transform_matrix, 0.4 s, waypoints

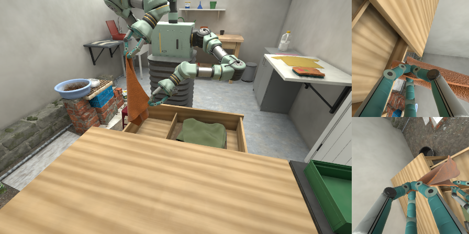R 578 -57 1188, 53 -47 -71, -20 74 -64, 0, tips 0 -4 148, 6 4 148, -8 9 147. L 569 26 953, 59 -59 -56, 65 -6 76, 0, tips 0 6 147, 6 -2 147, -9 -7 148. Base. Camera 1236 319 1358, -80 -19 -57, -24 97 1
right matrix: -0.827 -0.202 0.525 0.578 -0.480 0.740 -0.472 -0.057 -0.293 -0.642 -0.708 1.188; gripper: 0.000; thumb: 0.000 -0.004 0.148; index: 0.006 0.004 0.148; middle: -0.008 0.009 0.147
left matrix: 0.482 0.652 0.586 0.569 0.805 -0.064 -0.590 0.026 -0.347 0.756 -0.555 0.953; gripper: 0.000; thumb: 0.000 0.006 0.147; index: 0.006 -0.002 0.147; middle: -0.009 -0.007 0.148
base: 0.000 0.000 0.000

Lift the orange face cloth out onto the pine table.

right matrix: -0.736 -0.371 0.567 0.580 -0.646 0.637 -0.421 -0.063 -0.204 -0.676 -0.708 1.185; gripper: 0.052; thumb: 0.000 0.030 0.121; index: -0.032 -0.019 0.107; middle: 0.029 -0.017 0.109
left matrix: 0.518 0.601 0.608 0.572 0.820 -0.149 -0.552 0.045 -0.241 0.785 -0.570 0.964; gripper: 0.052; thumb: 0.000 -0.027 0.122; index: -0.033 0.019 0.107; middle: 0.032 0.019 0.107
